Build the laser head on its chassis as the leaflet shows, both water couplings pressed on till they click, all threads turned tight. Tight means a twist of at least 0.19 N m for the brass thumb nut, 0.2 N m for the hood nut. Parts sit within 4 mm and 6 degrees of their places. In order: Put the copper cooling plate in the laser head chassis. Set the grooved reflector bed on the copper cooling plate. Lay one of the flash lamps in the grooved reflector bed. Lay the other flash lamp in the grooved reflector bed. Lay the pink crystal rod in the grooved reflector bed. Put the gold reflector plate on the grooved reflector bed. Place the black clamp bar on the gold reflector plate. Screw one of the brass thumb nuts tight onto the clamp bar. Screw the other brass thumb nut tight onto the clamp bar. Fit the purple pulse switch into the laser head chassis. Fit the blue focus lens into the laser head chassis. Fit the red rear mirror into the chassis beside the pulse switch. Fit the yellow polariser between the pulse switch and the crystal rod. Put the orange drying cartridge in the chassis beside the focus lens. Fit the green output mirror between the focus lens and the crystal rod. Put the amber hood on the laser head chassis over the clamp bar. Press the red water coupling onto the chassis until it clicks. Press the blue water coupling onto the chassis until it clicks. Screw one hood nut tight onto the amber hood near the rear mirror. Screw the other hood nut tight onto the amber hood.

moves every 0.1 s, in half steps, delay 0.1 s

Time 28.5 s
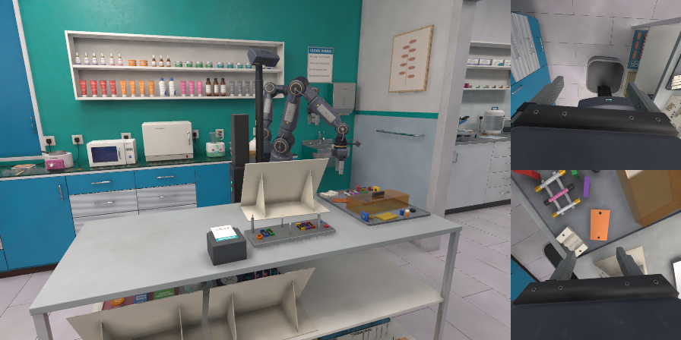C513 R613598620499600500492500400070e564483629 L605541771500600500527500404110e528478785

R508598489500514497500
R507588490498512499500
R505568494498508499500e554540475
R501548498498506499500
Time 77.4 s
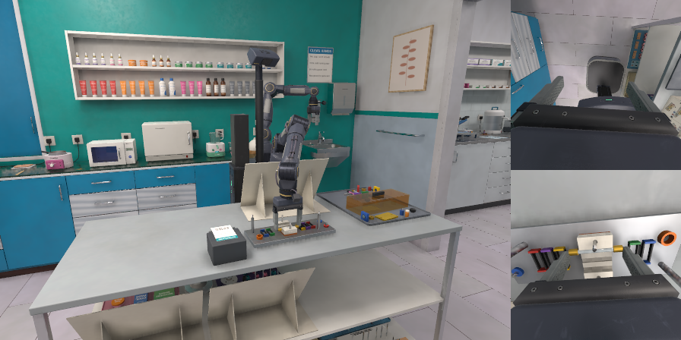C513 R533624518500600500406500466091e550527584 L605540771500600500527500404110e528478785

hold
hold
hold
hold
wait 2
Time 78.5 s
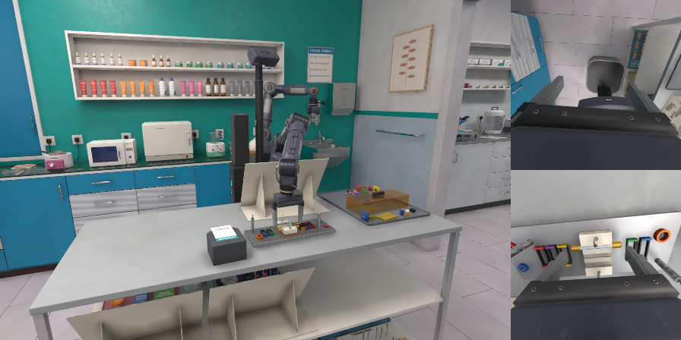C513 R534618518500600500406500466101e551523585 L604540771500600500527500404110e528478785

R580432527
R596456535500500500460
R605480541500500500460
R608492543500500500460
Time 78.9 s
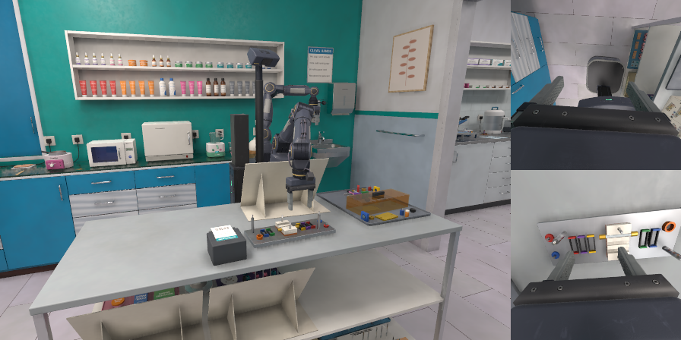C513 R551604524500600499406500467062e561510595 L605540771500600500527500404110e528478785

R606500549500500500465
R606504552
R603504557
R599506559
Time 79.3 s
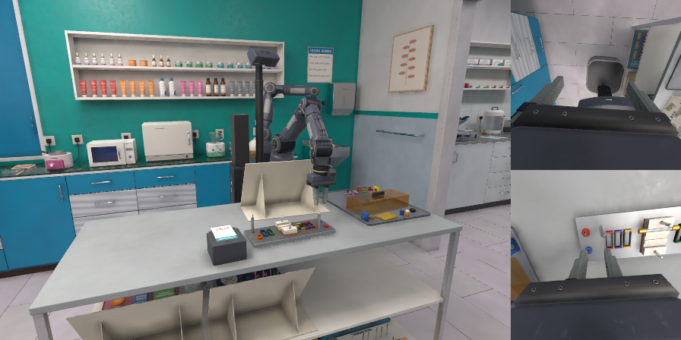C513 R571604532500600499406500467026e567506600 L605540771500600500527500404110e528478785

R599504564
R597506567
R592504571501502498500
R588504573
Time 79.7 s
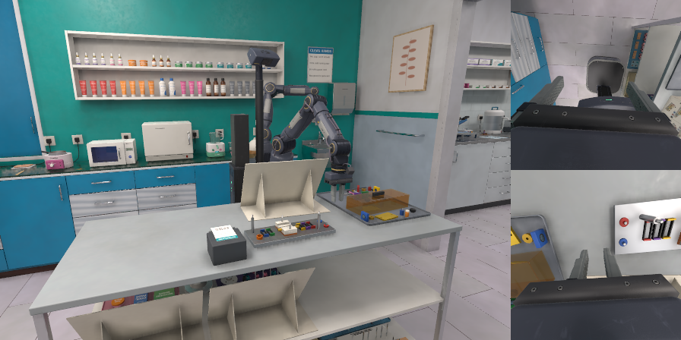C513 R594606547500600499406500467026e576501609 L605541771500600500527500404110e528478785

R586504579
R584506585
R578506586
R574504588500500500500
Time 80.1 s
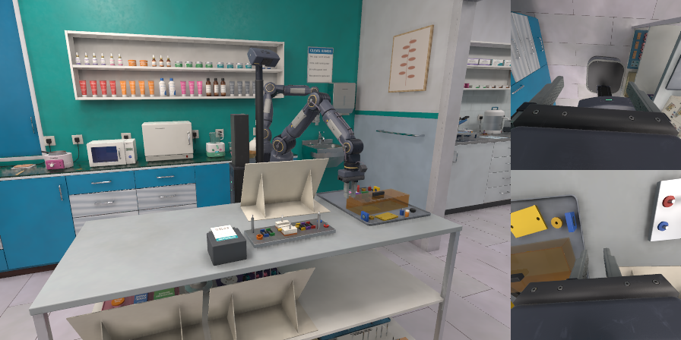C513 R612607563500600499405500468026e582499617 L605541771500600500527500404110e528478785

R572504594
R570506597
R564506598
R560504600
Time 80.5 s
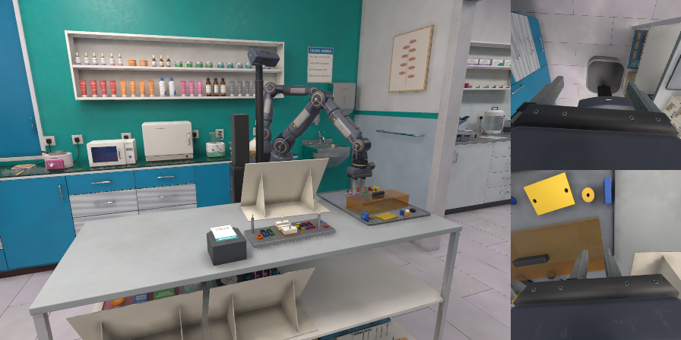C513 R628609582500600499405500468026e588497625 L605541771500600500527500404110e528478785

R556504602
R552504604500502500500
R550506607
R546506609
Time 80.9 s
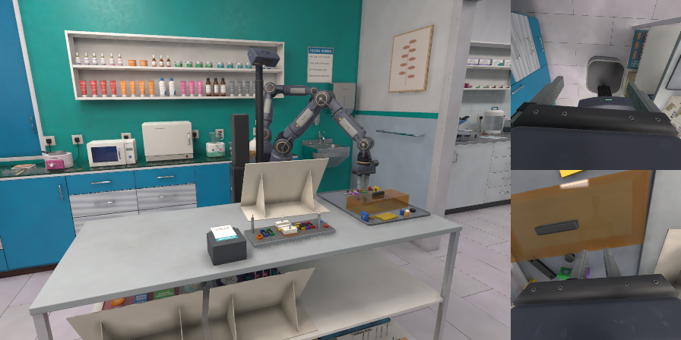C513 R640610603500600499405499469026e593496634 L605540771500600500527500404110e528478785

R541506608
R537510610
R530522597
R523536582
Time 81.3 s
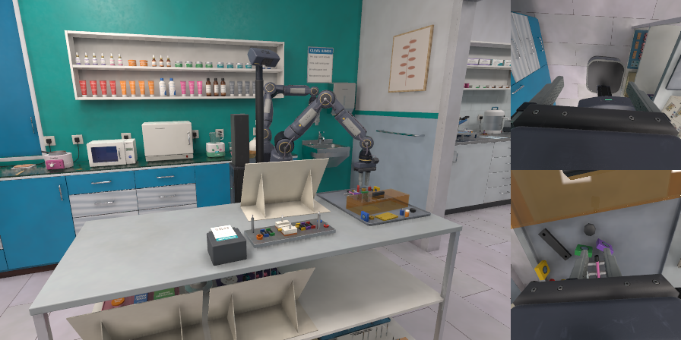C513 R648613626500600499405499469026e598497645 L605541771500600500527500404110e527478785

R515544551
R506542525
R499526504
hold
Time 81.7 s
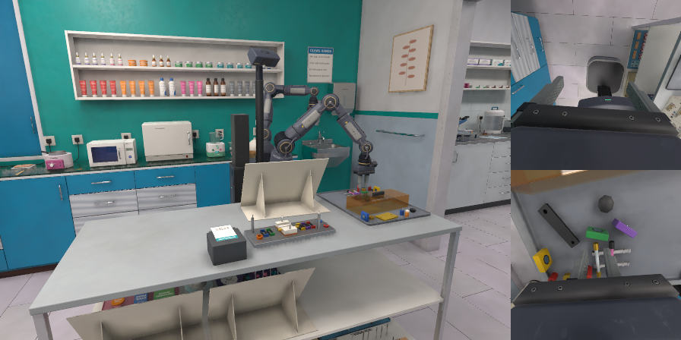C513 R651621635500600499405499469026e604502648 L605541771500600500527500404110e527478785

hold
hold
hold
hold
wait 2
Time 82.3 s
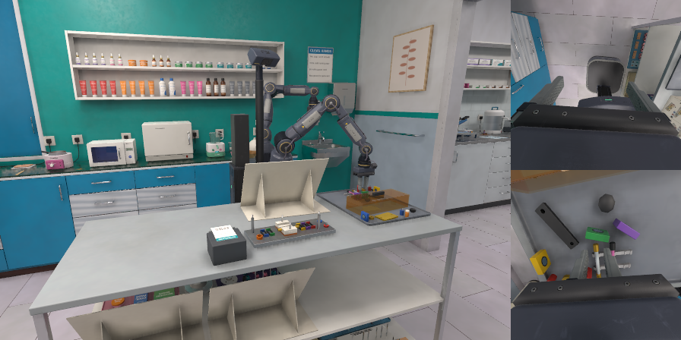C513 R651622635500600499405500469026e604502648 L605541771500600500527500404110e527478785

hold
R498470499
R498438499
R497414500
R494412501
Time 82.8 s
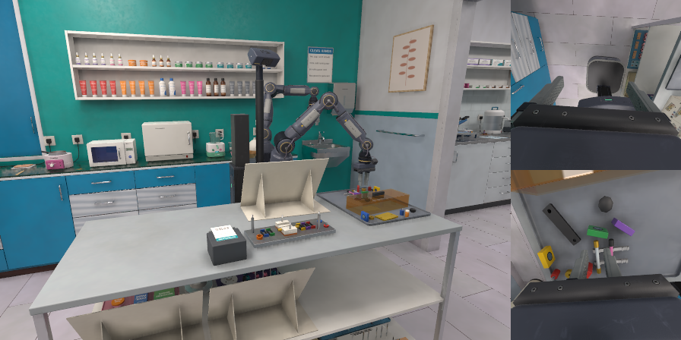C513 R651614635500600499405500469026e601498648 L605541771500600500527500404110e527478785

R497422500
R500442500
R498470499
hold
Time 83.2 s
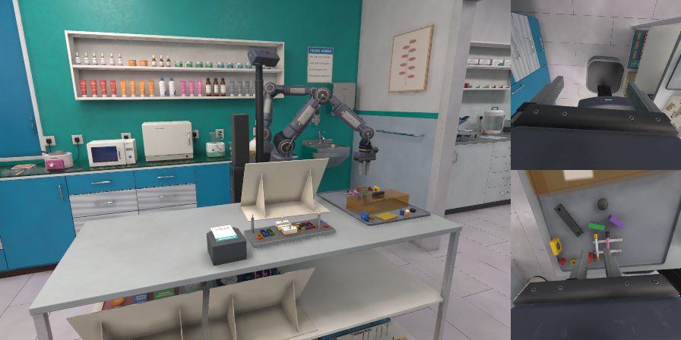C513 R651599635500600499405500469026e592491648 L605541771500600500527500404110e528478785

R497498500
hold
R499504502
R499528502
R497558500
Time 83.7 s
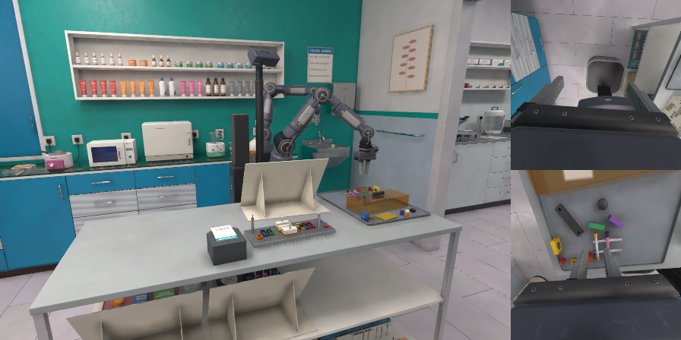C513 R651601635500600499405500469026e593492648 L605540771500600500527500404110e527478785

R497580500
R497586500501502498500
R499576502
R497556500
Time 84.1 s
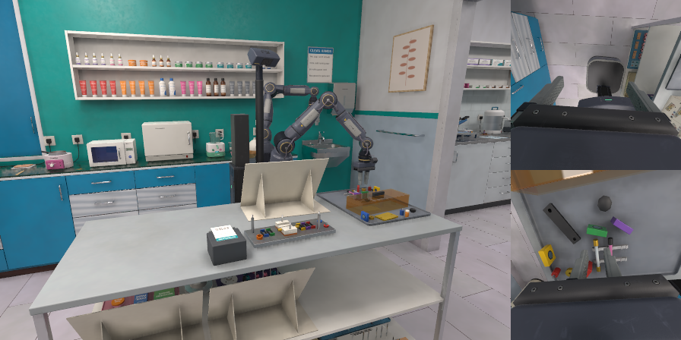C513 R651618635500600500405500470026e602500648 L605541771500600500527500404110e527478785

R497526500
hold
R499498502
hold
R500500500502500501494
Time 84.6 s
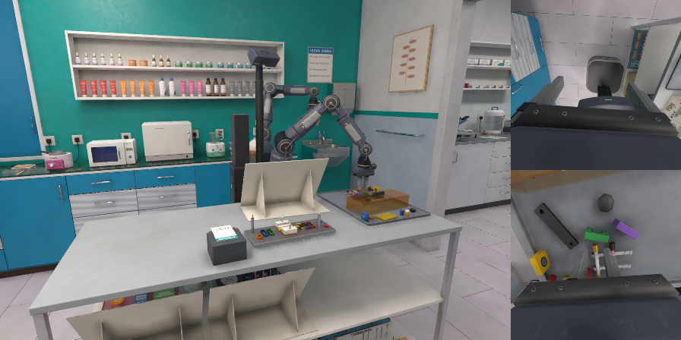C513 R651622635500600500405500470026e604502648 L605540771500600500527500404110e527478785

R500504500509500502500
R498508499516498505500
R498512499520498507500
R500514500520500507500
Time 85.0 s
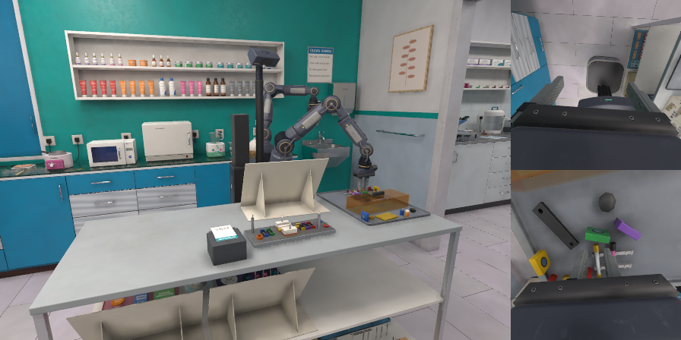C513 R651623635498600507405500469020e605505642 L605541771500600500527500404110e527478785

R499520502513500502500
R497526500
R496526502
R499518502500500500500
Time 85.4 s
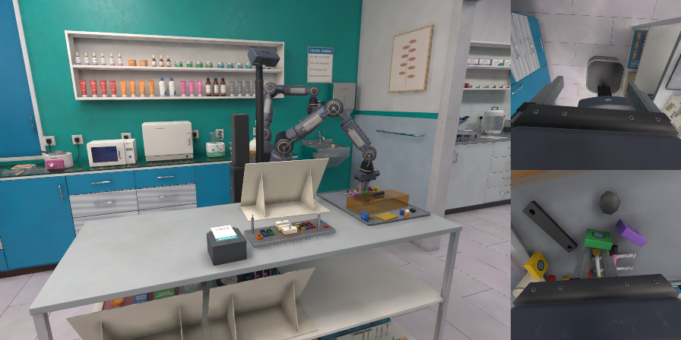C513 R651628635495599515405500469020e607509639 L605540771500600500527500404110e527478785

R497508500
R498502499
hold
R497498500500500500488
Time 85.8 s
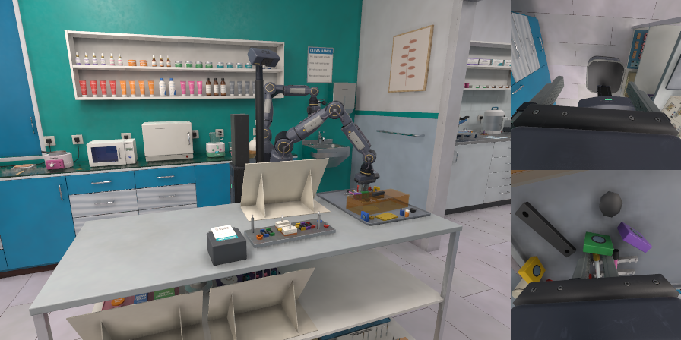C513 R651630635495599515405500469020e608510639 L605541771500600500527500404110e527478785

R497498500
hold
hold
hold
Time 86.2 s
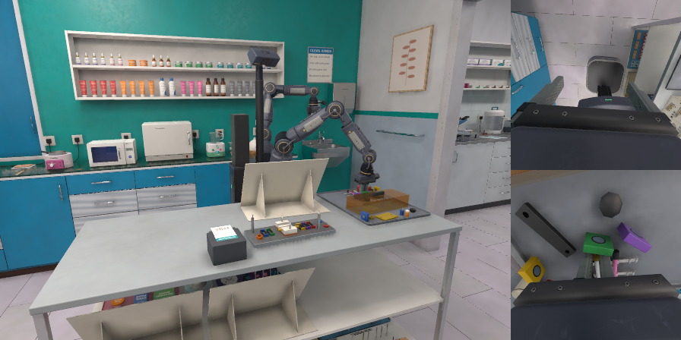C513 R651630635495599515405500469011e608510639 L605541771500600500527500404110e527478785

hold
R497498500500500500496
R497498500500500500504
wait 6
R498472499500496500500
R496442495500492500500
R491416476498482499500
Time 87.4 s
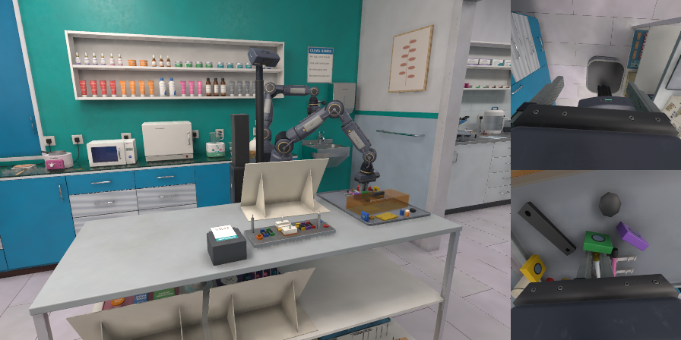C513 R651625634495599515406500466011e605507639 L605541771500600500527500404110e527478785

R483408452500474500500
R473422425500470500500
R463442405500468500500
R453466395500468500500
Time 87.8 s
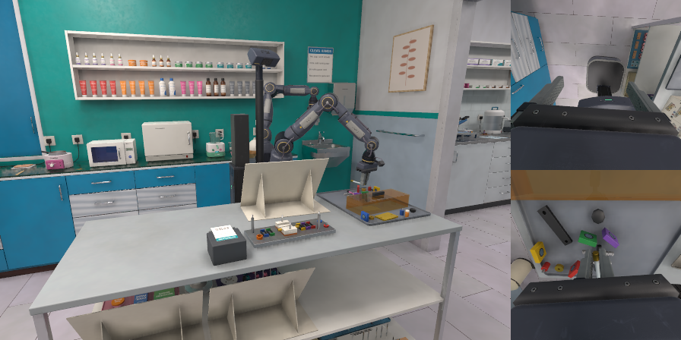C513 R647611623493599513413501451011e598500636 L605541771500600500527500404110e527478785

R447480393500470500500
R439490395499470502500
R435492397499468502500
R432494404500468500500
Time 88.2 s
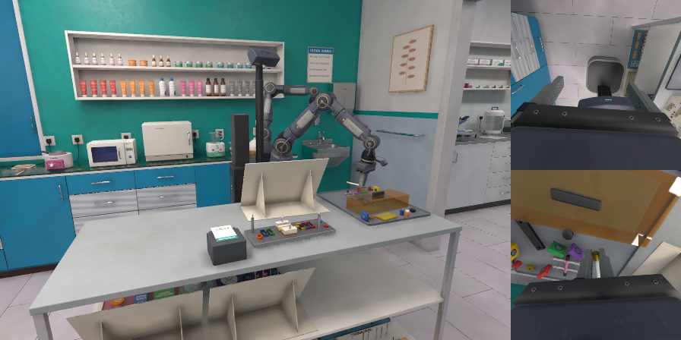C513 R635607598489599511428500430011e590499625 L605540771500600500527500404110e528478785

R426494405500468500500
R419496407498468499500
R417494413498470499500
R413494415498470499500
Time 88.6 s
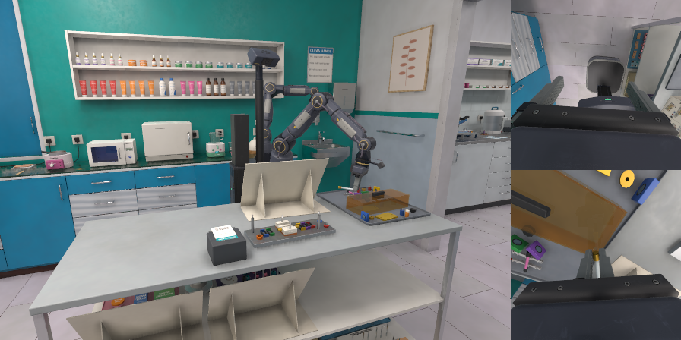C513 R619606579488599509446501416011e583499618 L605540771500600500527500404110e528478785

R411494419499470502500
R406494422499468502500
R405494427500468500500
R403494430500468500500
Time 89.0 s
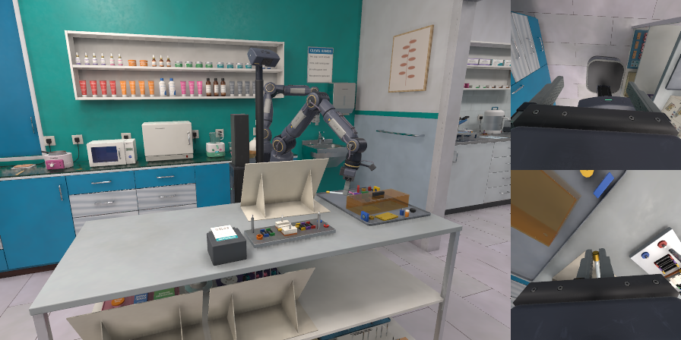C513 R600605563486599506466501406011e577499612 L605540771500600500527500404110e528478785

R399494432500468500500
R396494435497468500500
R395494437497468500500
R394494441500468500500
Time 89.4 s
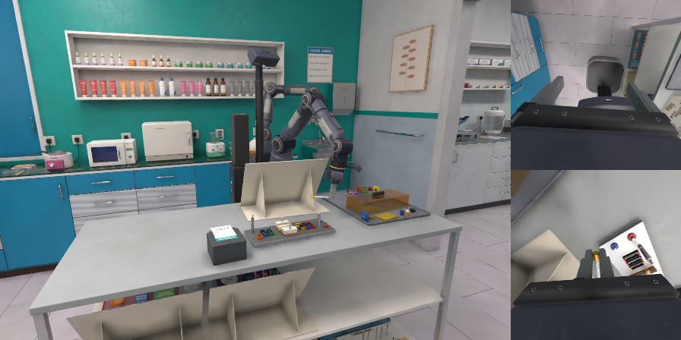C513 R580605549485599502488500401011e569499607 L605541771500600500527500404110e528478785

R395496444500470500500
R391498446500470500500
R391504449497468500500
R393516453497468500500
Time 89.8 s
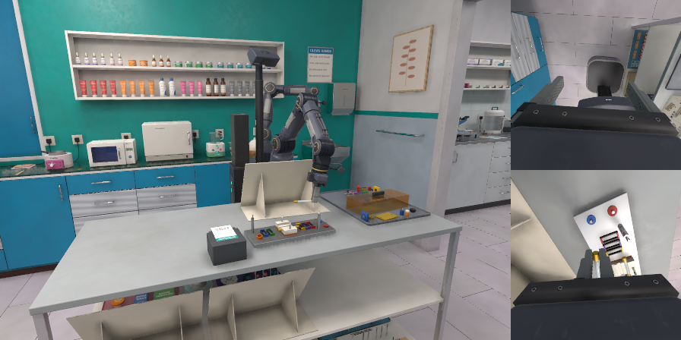C513 R558605537485599499510500400011e561502602 L605540771500600500527500404110e528478785

R398530456500470500500
R418550466500472500500
R444562478500476500500
R470560490497482500500
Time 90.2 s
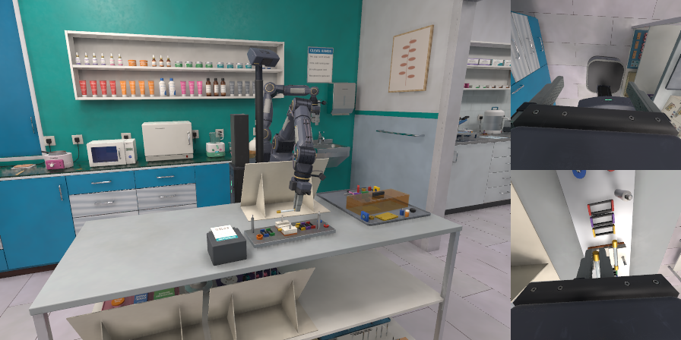C513 R542613530486599496528501404011e555507596 L604540771500600500527500404110e528478785

R488544496497490500500
R499522502
R499508502500498500500
hold
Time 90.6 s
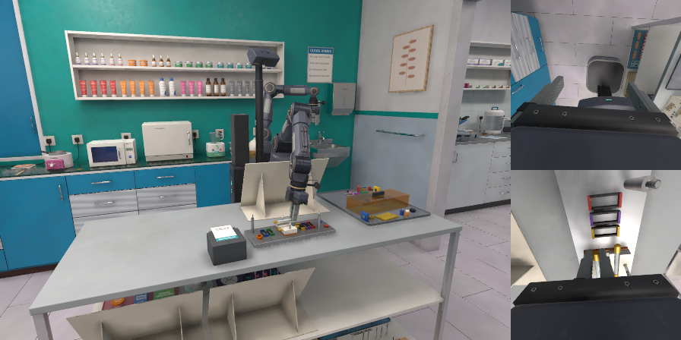C513 R540621529486599495534500406011e553512592 L605540771500600500527500404110e528478785

R499498502
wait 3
R500498503
hold
hold
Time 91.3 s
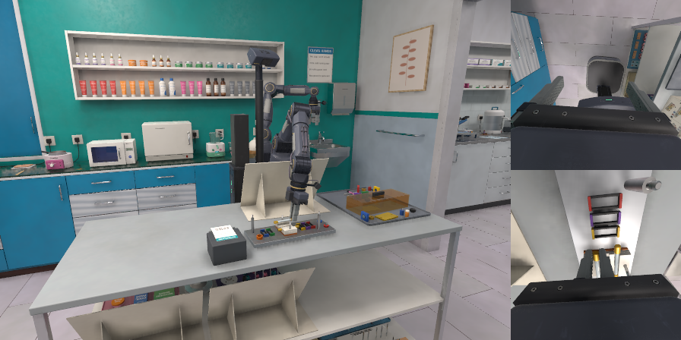C513 R540621529486599495534500406011e553512592 L605540771500600500527500404110e528478785

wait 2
R496500502501502498500
R496504502
R497506500
R500506500
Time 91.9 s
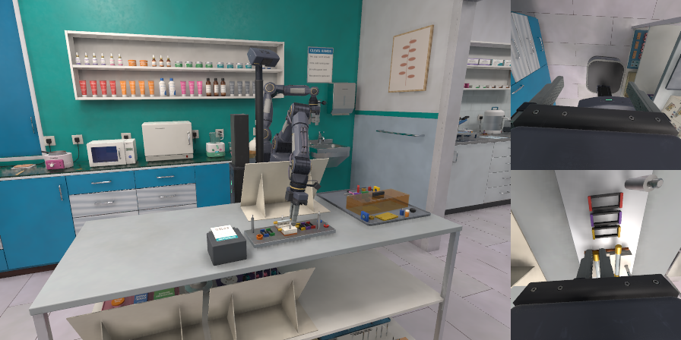C513 R540622529486599495533500406011e553513591 L605540771500600500527500404110e528478785

R499504502
R499506502
R499508502
R499510502
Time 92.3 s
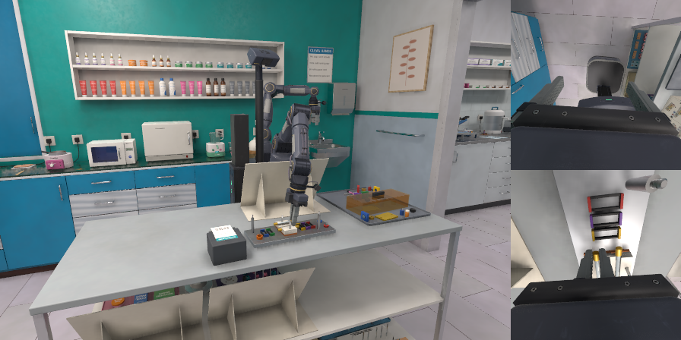C513 R540623529486599495534500406011e553514591 L605540771500600500527500404110e528478785

R499508502
R499506502
hold
hold
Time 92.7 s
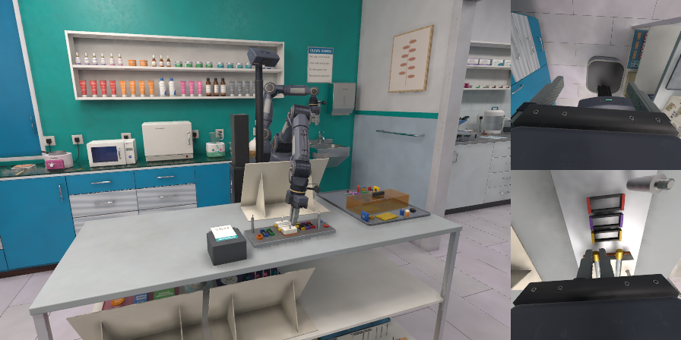C513 R540625529486599495533500406011e553515590 L605540771500600500527500404110e528478785

R499500502501500498511
hold
hold
R499498502498500499500
hold
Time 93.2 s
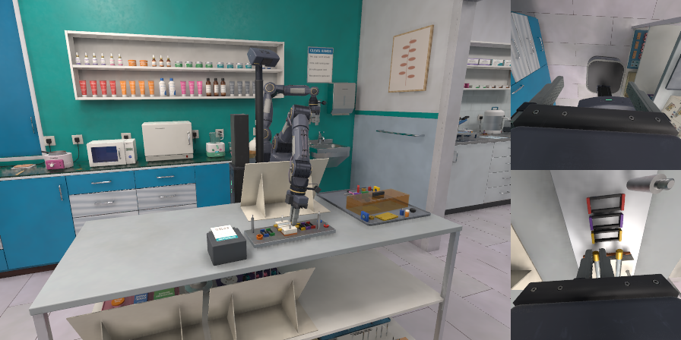C513 R540625529486599496533500406016e553515590 L605540771500600500527500404110e528478785

hold
hold
hold
R500470503501500498500
R504440505501500498540
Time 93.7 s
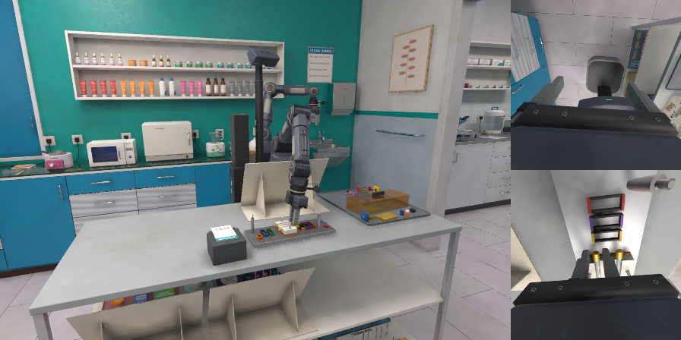C513 R540625529487599495533500406022e553515590 L605540771500600500527500404110e528478785

R525416514501500496540
R550416527503500492540
R576432539504500491540
R590456550503500492540
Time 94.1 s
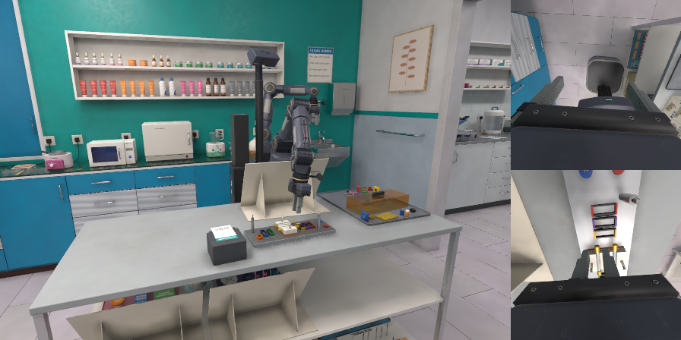C513 R545610532490599496533500406027e554505597 L604540771500600500527500404110e528478785

R599480554503500492540
R598492556503500492540
R599500559504502491530
R601502563503502490500
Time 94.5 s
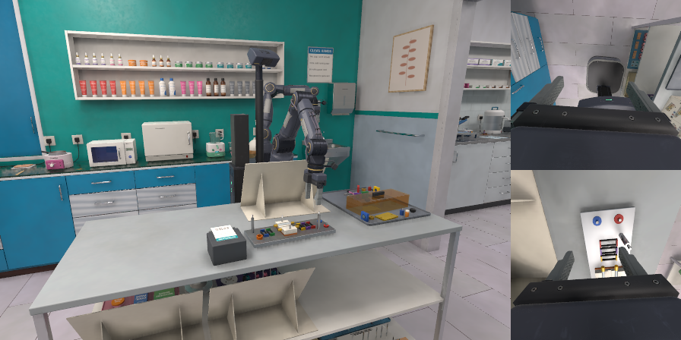C513 R567605544496600499533500406092e560497606 L605540771500600500527500404110e528478785

R598504563502500491500
R598506566503500492500
R595506566503500492500
R593504569504500491500
